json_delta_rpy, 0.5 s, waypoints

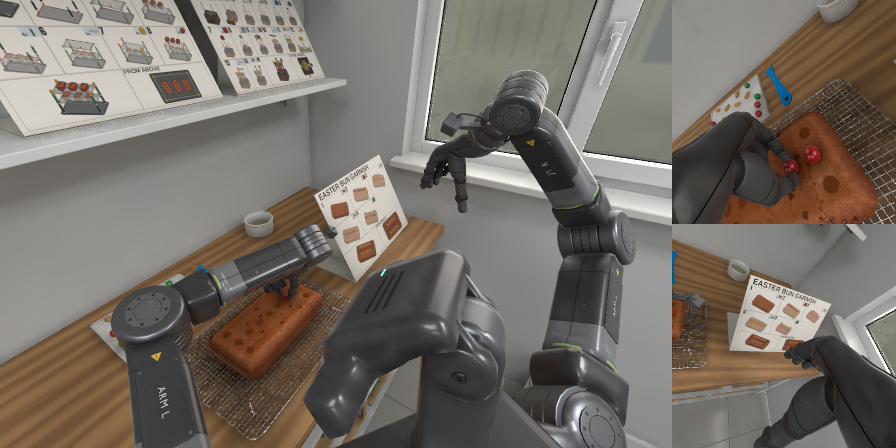R 422 -279 389, 0 0 -100, 100 0 0, 96, tips 15 -12 123, 21 106 124, 4 106 125, -13 107 122, -28 104 102. L 565 40 102, 0 0 -100, -81 -59 0, 6, tips 15 -32 124, 15 -62 125, 7 -45 63, -10 -42 57, -22 -42 51. Base. Camera -51 145 679, 79 -32 -52, -37 -93 0

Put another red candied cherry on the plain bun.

{"right": {"position": {"x": -0.1, "y": 0.1, "z": 0.1}, "rotation": {"roll": -0.1, "pitch": 0.0, "yaw": 0.0}}, "left": {"position": {"x": 0.6, "y": -0.3, "z": 7.4}, "grip": 0.15, "thumb": {"thumb_x": -0.2, "thumb_y": 7.5, "thumb_z": 0.2}, "index": {"index_x": -0.1, "index_y": -7.6, "index_z": 0.2}, "middle": {"middle_x": -0.1, "middle_y": 0.5, "middle_z": 0.7}, "ring": {"ring_x": -0.1, "ring_y": 0.9, "ring_z": 0.9}, "little": {"little_x": 0.7, "little_y": 0.9, "little_z": 0.7}}, "base": {"forward": 0.1, "left": -0.2, "turn_left": 0.0}}
